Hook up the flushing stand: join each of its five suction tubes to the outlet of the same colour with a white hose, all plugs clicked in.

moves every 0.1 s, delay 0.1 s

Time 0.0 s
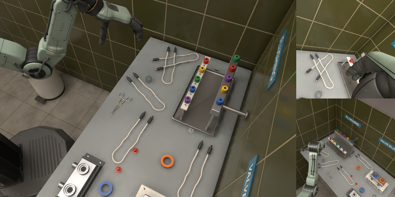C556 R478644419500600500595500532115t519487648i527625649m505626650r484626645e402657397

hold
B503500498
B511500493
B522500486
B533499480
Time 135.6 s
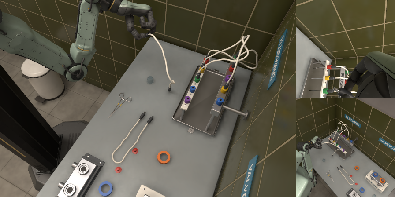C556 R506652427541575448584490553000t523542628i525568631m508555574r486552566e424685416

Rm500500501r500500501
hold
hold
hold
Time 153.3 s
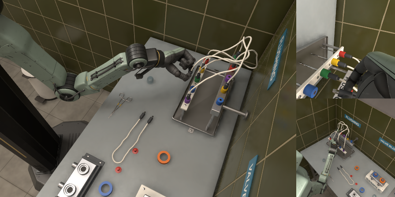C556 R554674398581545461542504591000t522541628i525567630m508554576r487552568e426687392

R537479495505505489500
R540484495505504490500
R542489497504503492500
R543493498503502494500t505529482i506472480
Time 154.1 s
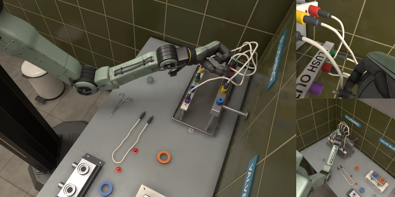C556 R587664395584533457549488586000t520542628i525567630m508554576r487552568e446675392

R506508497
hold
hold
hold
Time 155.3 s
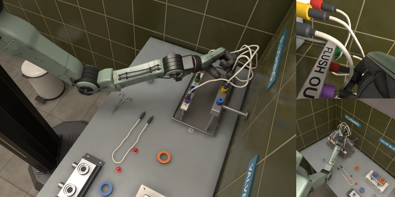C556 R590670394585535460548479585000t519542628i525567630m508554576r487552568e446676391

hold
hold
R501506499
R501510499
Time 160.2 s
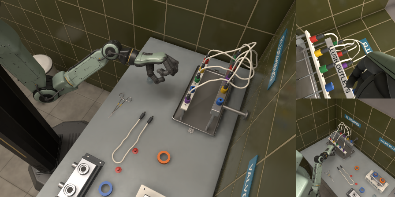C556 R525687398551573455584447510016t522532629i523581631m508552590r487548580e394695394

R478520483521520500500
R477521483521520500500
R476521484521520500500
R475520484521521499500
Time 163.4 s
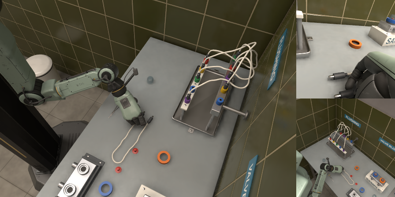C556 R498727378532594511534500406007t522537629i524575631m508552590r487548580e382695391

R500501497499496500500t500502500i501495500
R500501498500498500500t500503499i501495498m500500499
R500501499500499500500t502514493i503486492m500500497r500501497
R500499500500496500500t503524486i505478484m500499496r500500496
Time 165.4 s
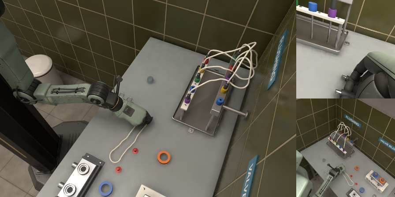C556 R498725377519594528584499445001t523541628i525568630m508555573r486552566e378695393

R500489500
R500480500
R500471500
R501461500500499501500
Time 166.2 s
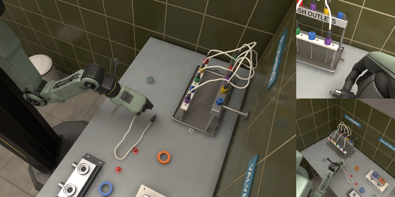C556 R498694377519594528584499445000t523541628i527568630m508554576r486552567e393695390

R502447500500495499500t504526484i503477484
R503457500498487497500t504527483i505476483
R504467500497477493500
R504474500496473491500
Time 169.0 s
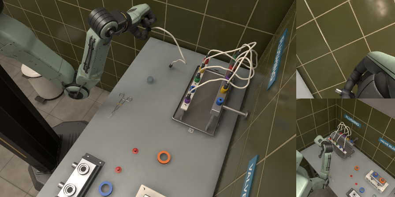C556 R506649429555583512529468590000t523542627i525568629m508554576r486552567e430685392

R497514501500505500500t503522486i505479486m500500499
R499507500500503500500t502520489i504481489
R500503499t502517491i503484491r500500499
R500500499t501513493i502487493m500501499
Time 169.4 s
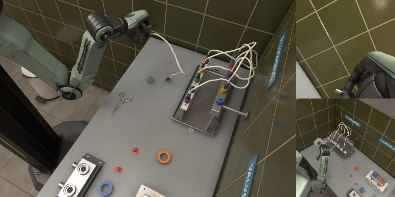C556 R506653429555583509534468588000t523542627i525568630m508554575r486552567e424688393

Rt501511494i502489494
hold
Rm500499501r500500501
hold
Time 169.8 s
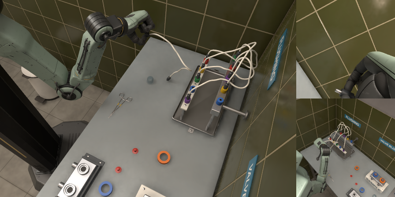C556 R506653429555583509534468588001t523541627i525568630m508555575r486552567e425688393

hold
hold
R508500499
R516501496499500499500
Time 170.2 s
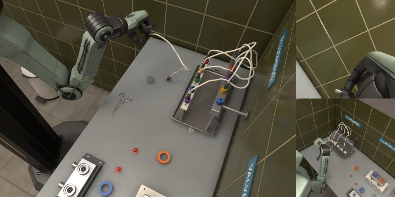C556 R507653428555583509534468588001t523541627i525568630m508554575r486552567e425687393

R523502492497502495500
R528504489495504491500t501513493i502488493
R531507485493506486500t501516492i503485491
R533511480490507483500t502519490i504482489
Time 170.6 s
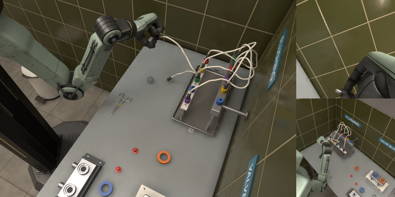C556 R519655423565576500535470589000t523542627i525568630m508554575r486552567e425687393

R533514477488508482500t502522488i504480487
R533517475488508481500t503524486i505478485
R533520474487507482500t503526483i505475482
R532521474487507483500i505475482
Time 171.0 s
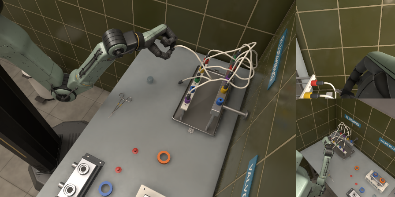C556 R535661412581555480538477590000t523542627i525568630m508554575r486552567e416691392

R531523475487507483500t504528483i506473482
R530526475486508484500
R528529476487508485500
R526530479488507486500
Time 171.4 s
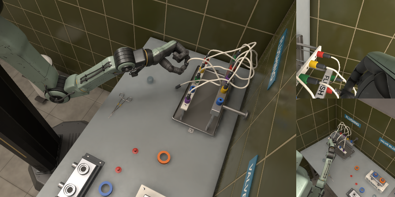C556 R549671400588531463543485589000t523542628i525568630m508554575r486552567e410692392

R520531483490505490500
R514530487493503494500
R508525492497502497500
R504519497t503527483i506474482
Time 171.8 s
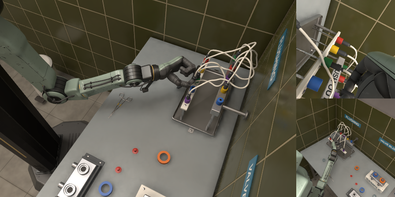C556 R556683394588517456546489588000t523542628i525568630m508554575r486552567e408693392

R501511499t503525485i505477484
R500504500t502521489i504480488m500501498r500501498
Rt502517491i503483491
Rt501513493i502487493
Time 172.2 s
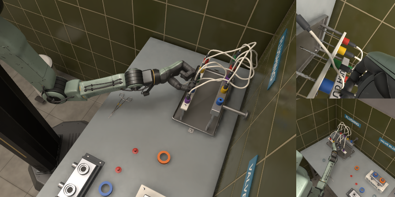C556 R556686394588517455547489588000t523542628i525568631m508555574r486553566e408693392

Rm500500501
Rr500500501
hold
hold
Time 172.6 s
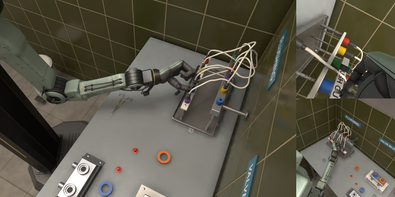C556 R556686394588517455547489588001t523541628i524568631m508555575r486553566e408693392

hold
hold
hold
hold
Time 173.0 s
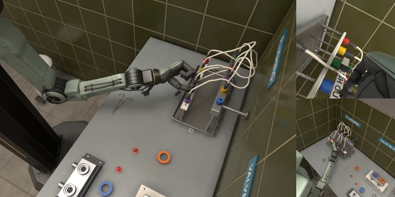C556 R556686394588517455547489588001t523541628i524568631m508555575r486553567e408693392

hold
hold
hold
R500502500
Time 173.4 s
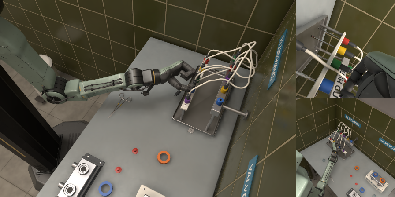C556 R556686394588517455547489588001t523541628i524568631m508555575r486553567e408693392

R500504501501500500500
R500504501
R500503500501500500500
R500505500
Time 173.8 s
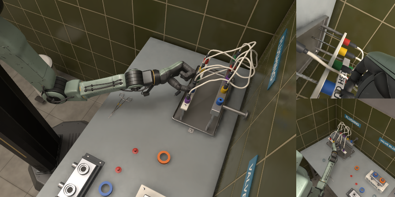C556 R556687394588518456547488588001t523541628i524568631m508555575r486553567e408693392

R500506500
R500504500
hold
R500502500t503517492i504484491m500499501r500499501
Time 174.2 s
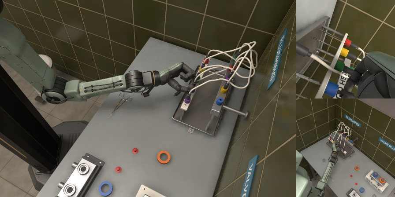C556 R556688394588518456547488588001t522541628i524568631m508555575r486553567e408693392

Rt503520489i504481488
R500503500t504524486i505477485
R500506500t505527484i506475483
R501509500t505529481i506473480
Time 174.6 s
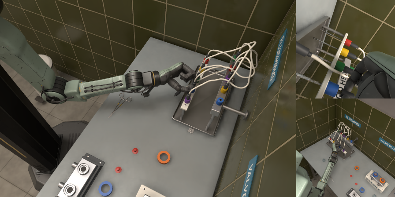C556 R556689394588518456547488588000t522542628i525568630m508554576r486552568e407693392

R500512499
R500513498t505529482
R500516497
R499519496
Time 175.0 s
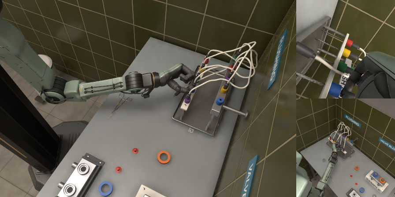C556 R556690394588517456547487588000t520543628i525568631m508554576r486552568e407693392

R499521494
R498520494
R499519494
R499519494
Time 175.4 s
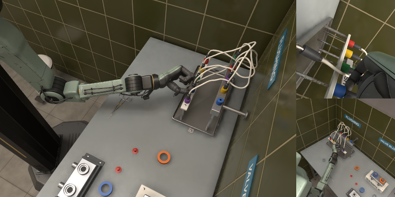C556 R555692393588517456546486587000t518546627i524571631m508554576r486552568e407693391

hold
R500518495
R500517496t506519488i505475485
R501509499t502507497i502490497
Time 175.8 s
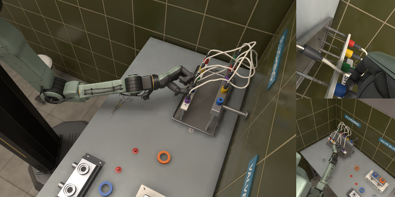C556 R555692393588517456547486587000t518547627i524572631m508554576r486552568e407693391

R502501502t500499500i500499500
R502500503i499500500
Rt501500500
Rt501500500i500501500
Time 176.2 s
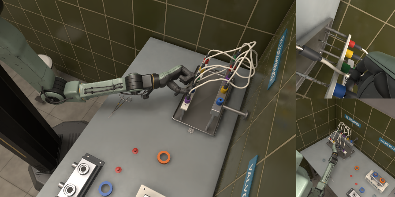C556 R556692393588518456547488587001t517543627i524573631m508554576r486552568e407693392

R501500502t501498500i500503500
Rt501493500i499507499m500499504r500499503
Rt503492500i499505499m500499507r500499506
R501500500t505493501i500501500m500500507r500499506
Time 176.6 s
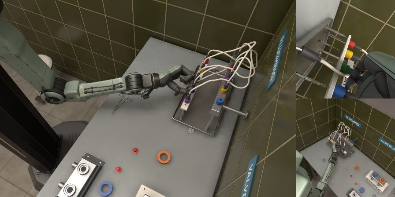C556 R556692394588518456547488588009t519537628i523578631m508553579r486551571e407693392

R499499500t503497501i500499500m500500507r500499506
R494499502m500500507r501499505
R487499505t501498501i500502500r501498505
R479498509t500497500i499504500
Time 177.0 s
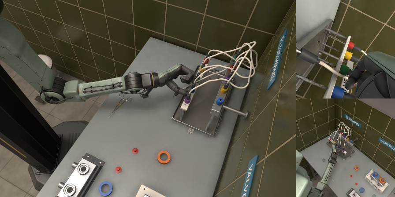C556 R553692395588518456547488588012t522534629i523578631m508553588r487549578e404694392

R471498512501500501500i500503500m500500501
R463504508502499506500
R459511501503499510500
R459513499504500511500
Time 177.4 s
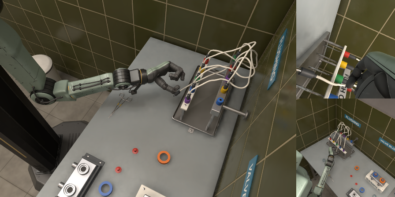C556 R538694399587526457547489588016t522531629i523581631m508553589r487548579e391695392

R463511499504500511500
R471509500503500509500
R480507500502501507500
R490504500
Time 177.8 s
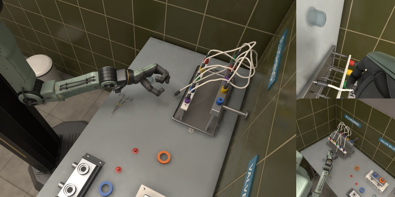C556 R524698399582539459548491587016t522531629i523581631m508553589r487548579e381695392

hold
hold
hold
R503497500500498502500
R507495500500495505500
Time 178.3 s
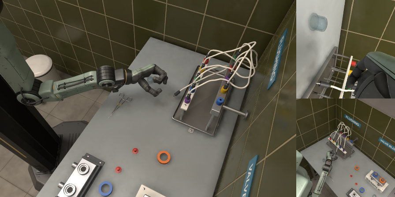C556 R524699399581541459548492587016t522531629i523581631m508553589r487548579e382695392

R513499501500492509500
R518505501499489513500
R521508501499486517500
R523508501499484519500
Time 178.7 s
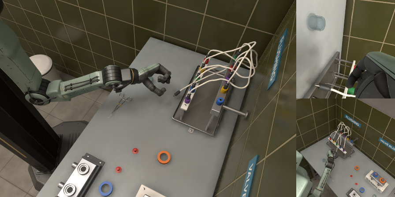C556 R530700400579553469536500593016t522531629i523581631m508553589r487548579e398695391

R522504501499484520500
R520500501499485520500
R517497500499486519500
R515496500499487517500
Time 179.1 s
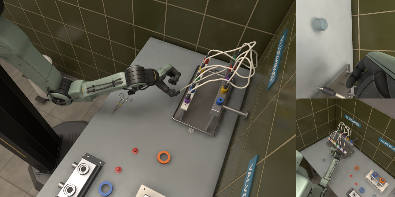C556 R538702401566574486512509599016t522531629i523581631m508553589r487548579e425687387

R511500500499490513500
R506506501499494509500
R502506501
R500502501500499501500
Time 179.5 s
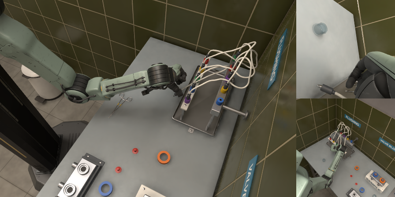C556 R542704401554584492497511599016t522531629i523581631m508553589r487548579e437681385

hold
hold
R497507501
R495515502
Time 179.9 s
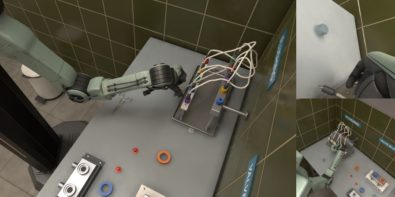C556 R542704401554584493497511599016t522531629i523581631m508553589r487548579e436681385

R496521502500500501500
R500522501
R504519500
R506515499
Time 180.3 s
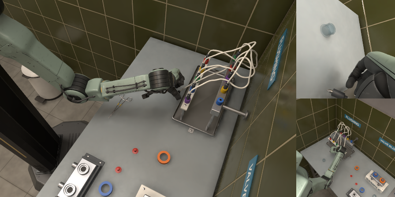C556 R541713402553585493497511599016t522531629i523581631m508553589r487548579e434683386

R504508499
R501502500
R500499500500500500500
Rt500501500i500498500
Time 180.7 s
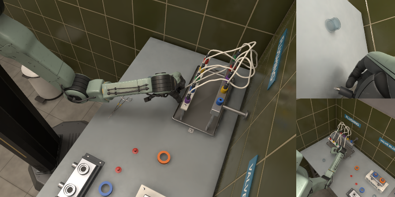C556 R542716402553585493497511599016t522531629i523581631m508553589r487548579e435682386

Rt500505500i500495500
Ri500495500
Ri500495500
Rt500502500i501495500
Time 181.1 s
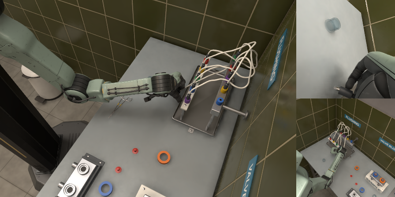C556 R542716402553585493496511599010t522536629i523576631m508553589r487548579e435682386

Ri501495500
Rt500502500i501495500
Rt500503500i500495500
Rt500503500i500495500
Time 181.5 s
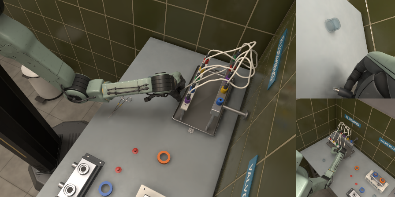C556 R542716402553585493496511599004t522538629i524570631m508553589r487548579e435682386

Rt501504498i501495497
Rt502515492i503485490m500500497r500501497
Rt504525484i506477482m500500496r500500496
Rt504528483i506475481
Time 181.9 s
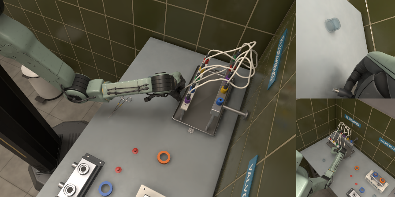C556 R542716402553585493497511599001t522540628i525567630m508553587r487549578e435682386

Rt504528484i506474482m500500496r500500497
Rm500500496r500500497
Rm500500496r500500497
Rm500500496r500500497
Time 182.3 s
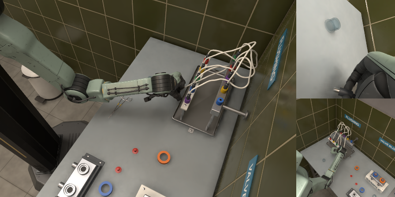C556 R542716402553585493497511599000t522541627i525567630m508553582r487548574e435682386

Ri506473481m500500496r500501497
hold
Rm500501497r500501497
hold
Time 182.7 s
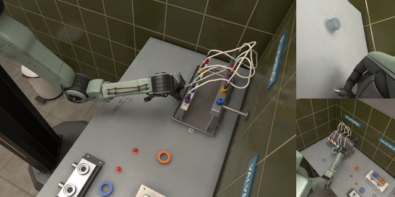C556 R542716402553585493497511599000t522541627i525567630m508553578r487549570e435682386

hold
Rr499502499
hold
R500499500
R499494501
R498487501
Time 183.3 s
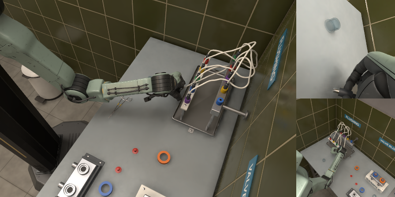C556 R542715402553585493497511599000t521541627i525567630m508554576r486552568e435682386

R496478501
R495470500
R495463497501501497500
R495459494502502494500
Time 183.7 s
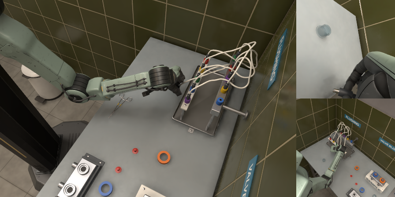C556 R540702402555583493497510599000t521541627i525567630m508554576r486552568e436682385

R496457490503502492500
R499457486503503489500
R503459483504504487500
R506462480504504486500
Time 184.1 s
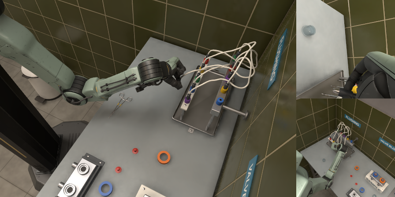C556 R540683396567574494503505600000t521541627i525567630m508554576r486552568e434682382

R510465476504504485500
R514468473504504484500
R519473471505505483500
R523477470505505483500
